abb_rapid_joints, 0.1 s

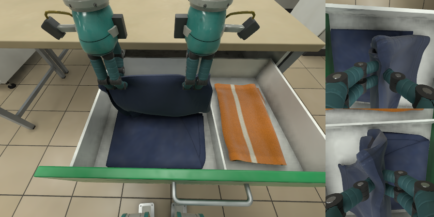R joints 74 38 -78 101 74 -80 -101, 397 -65 202, -2 0 -100, -100 1 2, 4, tips 0 -12 145, 12 10 145, -12 9 146. L joints 80 45 -89 105 -101 71 78, 396 103 203, -1 0 -100, 100 -1 -1, 2, tips 0 12 145, 12 -8 146, -12 -8 146. Torso joints 486. Base. Head 0 57. Camera 178 0 420, 54 0 -84, 0 -100 0
T_ROB_R: MoveAbsJ [73.9,37.9,-78.3,100.9,73.8,-80.4,-100.6], vmax, fine, tool0;
T_ROB_R: g_MoveTo 4.5;
T_ROB_R: Set_thumb [0.0,-12.4,144.7];
T_ROB_R: Set_index [11.5,9.5,145.3];
T_ROB_R: Set_middle [-11.5,8.9,145.6];
T_ROB_L: MoveAbsJ [80.5,45.0,-88.6,104.8,-101.4,70.9,77.7], vmax, fine, tool0;
T_ROB_L: g_MoveTo 2.4;
T_ROB_L: Set_thumb [0.0,11.6,145.2];
T_ROB_L: Set_index [11.5,-8.0,146.4];
T_ROB_L: Set_middle [-11.5,-7.8,146.0];
Set_torso [486.4];
Set_base [0.0,0.0,0.0];
Set_head [0.1,57.3];

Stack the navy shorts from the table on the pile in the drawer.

T_ROB_R: MoveAbsJ [73.3,38.2,-78.5,102.9,73.4,-80.6,-99.1], vmax, fine, tool0;
T_ROB_R: g_MoveTo 0.4;
T_ROB_R: Set_thumb [0.0,9.9,132.2];
T_ROB_R: Set_index [11.5,-6.8,137.8];
T_ROB_R: Set_middle [-11.5,-7.1,138.1];
T_ROB_L: MoveAbsJ [80.0,45.3,-88.8,106.6,-101.9,71.0,79.1], vmax, fine, tool0;
T_ROB_L: g_MoveTo 0.0;
T_ROB_L: Set_thumb [0.0,-12.0,132.3];
T_ROB_L: Set_index [11.5,10.6,137.0];
T_ROB_L: Set_middle [-11.5,9.7,137.6];
Set_base [0.0,0.2,0.0];
